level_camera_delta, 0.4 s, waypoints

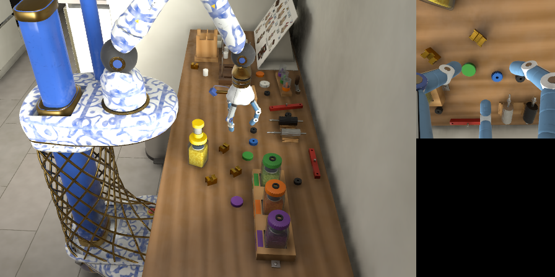R 114 819 1098, 0 100 0, 55 0 83, 75, tips 0 -46 146, 40 23 146, -39 22 146. Base. Camera 943, 1 63 77, 100 -1 0

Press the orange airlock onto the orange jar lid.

R500500501500500500501t500500500i500500500m500500500 B539602495
